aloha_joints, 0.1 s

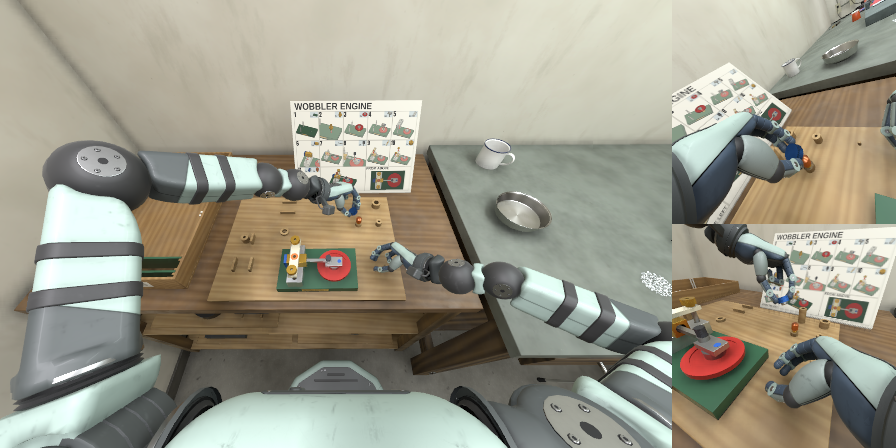R joints 53 73 105 134 21 20 -43, 409 -110 52, -5 72 -69, 100 6 -1, 18, tips 13 25 103, 20 56 105, 5 56 105, -8 34 55. L joints 116 19 45 94 2 -5 -39, 546 -47 114, -10 -39 -92, -75 63 -19, 17, tips 13 -24 104, 20 -54 106, 5 -54 105, -8 -36 47. Torso joints 751. Base. Head 0 53. Camera 129 -2 596, 60 0 -80, 0 -100 0
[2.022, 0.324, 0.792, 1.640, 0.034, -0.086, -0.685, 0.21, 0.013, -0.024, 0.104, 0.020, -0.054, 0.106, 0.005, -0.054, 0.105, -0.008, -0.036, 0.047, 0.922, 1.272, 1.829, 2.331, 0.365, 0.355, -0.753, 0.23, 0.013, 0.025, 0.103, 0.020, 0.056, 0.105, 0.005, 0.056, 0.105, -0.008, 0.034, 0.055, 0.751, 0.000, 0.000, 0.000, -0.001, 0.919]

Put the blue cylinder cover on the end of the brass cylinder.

[2.041, 0.511, 0.778, 1.792, -0.027, -0.071, -0.658, 0.03, 0.014, -0.036, 0.101, 0.019, -0.047, 0.104, 0.005, -0.049, 0.103, -0.008, -0.036, 0.047, 0.867, 1.186, 1.781, 2.334, 0.275, 0.510, -0.812, 0.32, 0.012, 0.020, 0.105, 0.020, 0.058, 0.105, 0.005, 0.059, 0.105, -0.008, 0.034, 0.056, 0.751, 0.000, 0.000, 0.000, -0.002, 0.919]
